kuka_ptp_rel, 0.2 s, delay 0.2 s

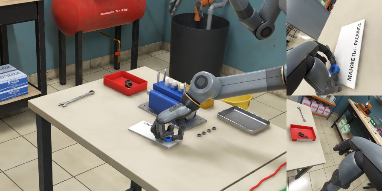R joints 9 10 -18 135 -2 -106 22, 480 -174 263, 0 0 -100, 100 0 0, 96, tips 17 -13 122, 29 106 123, 6 107 125, -18 107 121. L joints 7 59 -35 92 20 -42 47, 551 427 11, -2 14 -99, -99 -10 0, 10, tips 17 -27 107, 26 -64 109, 6 -44 68, -13 -41 60. Torso joints 739. Base. Camera 634 1745 787, 0 -90 -43, -100 -3 5

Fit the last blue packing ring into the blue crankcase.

R: PTP_REL {A1 0.09, A2 -0.01, A3 0.01, A4 -0.15, A5 0.03, A6 0.03, A7 0.01}
L: PTP_REL {A1 1.10, A2 -0.55, A3 1.61, A4 7.32, A5 -1.50, A6 -10.74, A7 5.03}
L: GRIP(7.9)
